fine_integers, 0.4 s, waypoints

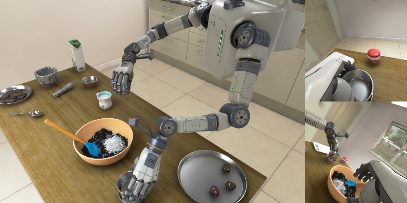R 494 -12 190, 20 46 -87, 43 75 50, 52, tips 15 13 124, 21 80 126, 4 80 125, -12 81 121, -28 83 109. L 555 376 86, 44 -15 -88, -37 -93 -3, 82, tips 15 1 124, 21 -96 125, 4 -96 125, -12 -90 121, -27 -91 108. Camera 611 830 732, -23 -79 -58, -96 27 1
49390,-1204,19015,7369,28604,7831,5225,1546,1268,12400,2123,7988,12570,403,7998,12535,-1245,8108,12137,-2766,8296,10893,55500,37622,8576,29305,-5680,7382,8151,1527,78,12436,2135,-9562,12512,392,-9585,12521,-1246,-9048,12147,-2717,-9081,10815

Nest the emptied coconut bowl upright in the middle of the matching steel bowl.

49381,-1194,19014,7373,28612,7813,5208,1552,1277,12402,2119,7994,12567,406,8005,12531,-1236,8078,12186,-2770,8299,10890,55430,37680,6717,29455,-5747,7279,6652,1528,-1209,12534,2117,-8744,12610,403,-9147,12522,-1242,-8903,12150,-2717,-9085,10813
